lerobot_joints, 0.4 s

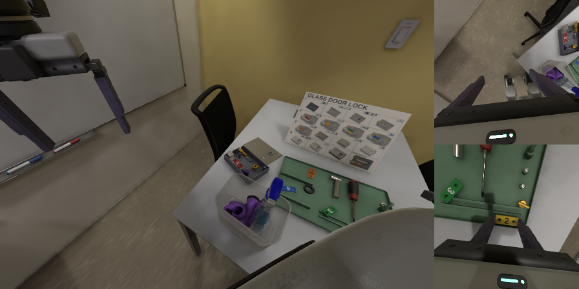R joints 70 133 -119 111 -91 44 27, 37 -584 31, 0 1 -100, -79 -61 0, 63. L joints 128 25 -105 83 -57 97 -125, 465 121 407, 0 0 -100, 0 -100 0, 128. Torso joints 372. Base. Head -23 43. Camera 146 -33 596, 67 -29 -68, -39 -92 0
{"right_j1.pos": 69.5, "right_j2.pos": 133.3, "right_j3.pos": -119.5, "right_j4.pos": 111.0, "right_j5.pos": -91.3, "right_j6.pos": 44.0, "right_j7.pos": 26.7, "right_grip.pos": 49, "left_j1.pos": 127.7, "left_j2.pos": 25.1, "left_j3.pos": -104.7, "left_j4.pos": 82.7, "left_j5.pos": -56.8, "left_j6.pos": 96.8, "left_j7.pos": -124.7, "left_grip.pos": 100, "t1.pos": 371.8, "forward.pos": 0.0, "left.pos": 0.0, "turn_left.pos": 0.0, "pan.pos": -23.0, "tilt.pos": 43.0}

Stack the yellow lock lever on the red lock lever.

{"right_j1.pos": 65.8, "right_j2.pos": 134.7, "right_j3.pos": -109.0, "right_j4.pos": 118.4, "right_j5.pos": -91.1, "right_j6.pos": 50.4, "right_j7.pos": 35.5, "right_grip.pos": 42, "left_j1.pos": 127.6, "left_j2.pos": 25.1, "left_j3.pos": -104.8, "left_j4.pos": 82.7, "left_j5.pos": -56.9, "left_j6.pos": 96.7, "left_j7.pos": -124.8, "left_grip.pos": 100, "t1.pos": 372.6, "forward.pos": 0.0, "left.pos": 0.0, "turn_left.pos": 0.0, "pan.pos": -22.9, "tilt.pos": 43.0}
